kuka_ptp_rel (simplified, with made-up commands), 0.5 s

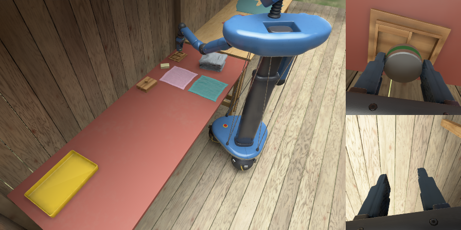R joints 21 -10 119 0 -99 -3, 378 -330 734, 15 -6 -99, 31 95 -1, 44. L joints 38 48 65 -3 -107 19, 566 610 906, 6 10 -99, -85 53 0, 55. Torso joints 589. Base. Camera -1429 619 2055, 69 3 -73, 1 -100 -3

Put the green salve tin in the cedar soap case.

R: PTP_REL {A1 0.12, A2 -0.02, A3 0.01, A4 0.06, A5 0.02, A6 -0.10}
L: PTP_REL {A1 -0.02, A2 -0.10, A3 0.30, A4 -0.02, A5 -0.16, A6 0.01}
L: GRIP(49.1)
SET_base({forward 28.9, left -18.0, turn_left 0.00})
